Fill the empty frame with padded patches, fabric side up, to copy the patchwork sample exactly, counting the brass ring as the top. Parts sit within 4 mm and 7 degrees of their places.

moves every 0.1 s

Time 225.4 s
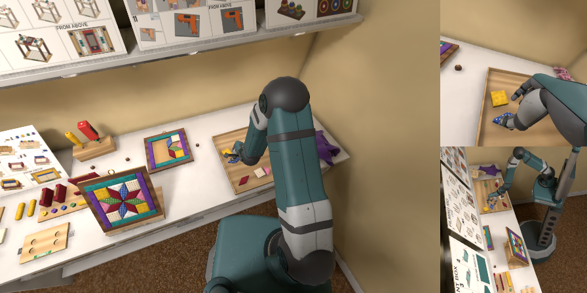C556 R516698371469595507521500598026t515519625i515575626m507543574e533562323 E509556

R511516497500504502500
R506510499500502501500
hold
hold
R500500500
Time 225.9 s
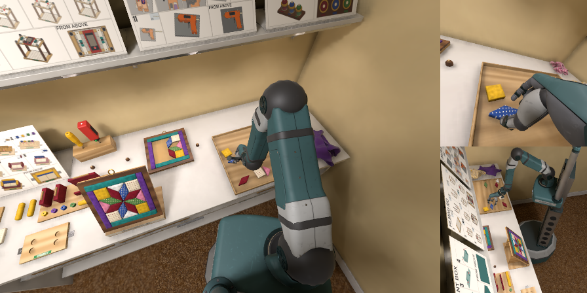C556 R519702370468594509525500597026t515519625i515575626m507543574e534566326 E509556

R500501500
R500506500
R500512500
R499514501500499500500
R500512500
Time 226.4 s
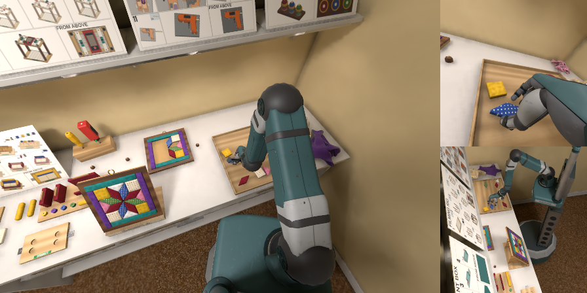C556 R519707370468594508525500597026t515519625i515575626m507543574e533570328 E509556

R500507500500500500500
hold
hold
Rt500506500i500494500
hold
